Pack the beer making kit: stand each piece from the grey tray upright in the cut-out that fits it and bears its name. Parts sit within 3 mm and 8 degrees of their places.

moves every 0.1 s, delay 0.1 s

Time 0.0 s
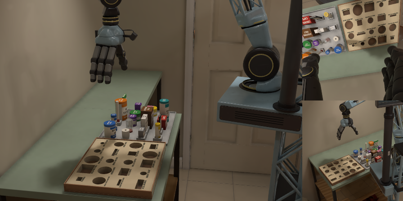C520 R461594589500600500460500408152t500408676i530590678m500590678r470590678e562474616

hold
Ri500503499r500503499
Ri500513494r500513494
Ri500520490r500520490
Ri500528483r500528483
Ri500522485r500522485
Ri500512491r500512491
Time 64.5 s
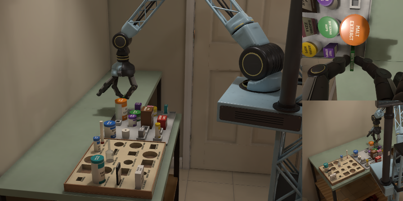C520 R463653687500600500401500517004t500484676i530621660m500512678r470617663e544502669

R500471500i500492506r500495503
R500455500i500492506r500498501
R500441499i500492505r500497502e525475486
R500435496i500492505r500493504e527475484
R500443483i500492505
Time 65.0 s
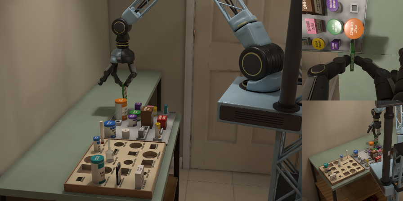C520 R463633686499600500401499517004t500485675i530609669m500512677r470609669e551494664

R499459462i500492505r500496502
R498480444i500492504r500495502
R498499436
R498512436i500496502r500495502
R498517435i500496501r500495502
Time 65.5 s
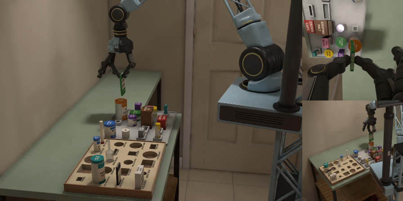C520 R463620664500600501401499517004t500485675i530598675m500512677r470599674e557484651

R498518435
R499518436e485501483
R499518436
R498518436
R498517435
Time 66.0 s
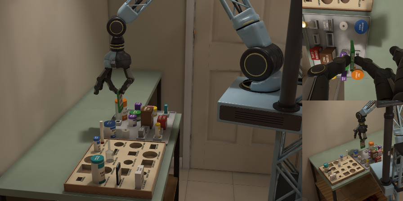C520 R462629632500600500401500517004t500485675i530594676m500512677r470595676e550484641

R498517435
R499517436
R498517436
R498517437e477510476
R499518438e477511476
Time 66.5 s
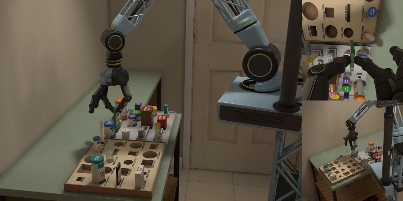C520 R461638600500600500401500517004t500485675i530594676m500512677r470595676e540486628

R499516444e480511476
R499513451e483510477
R499508464
R500505477
R500502489
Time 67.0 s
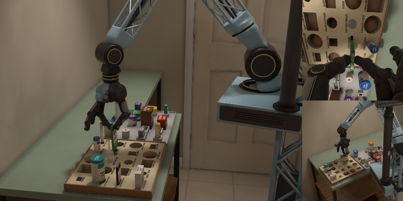C520 R461644576500600500401500517004t500485675i530594676m500512677r470595676e530491617

R500501496
R500501500
hold
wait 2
R500499500
R500499499501500502500
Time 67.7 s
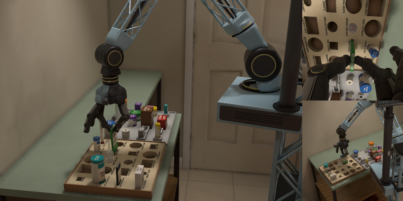C520 R461645574500600500401500517004t500485675i530594676m500512677r470595676e529492615

R501501498501500503500
R501503498
R501505500
R500506501
R500506501
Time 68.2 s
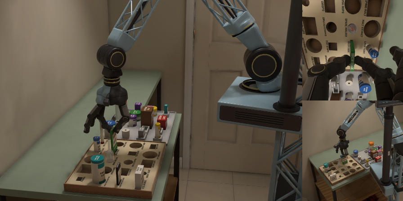C520 R461646573497600501401497517004t500485675i530594676m500512677r470595676e530492613

R500505500
R500505501
R500506501
R500506500
R500506500
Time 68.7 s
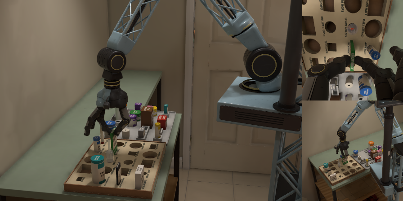C520 R461649574497600501401497517004t500485675i530594676m500512677r470595676e528493613

R501506500
R501505500
hold
hold
hold
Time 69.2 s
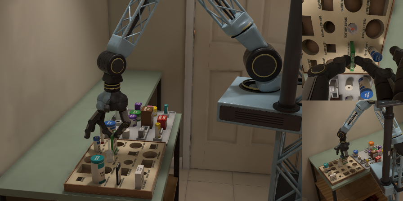C520 R461652573497600501401497517004t500485675i530594676m500512677r470595676e527494613

R500500500t500505498m500491496
R500501500t500502499m500497499
R500501500t500499500m500501500
R500501500
R500501500t500499500
R500501500t500499500m500501500
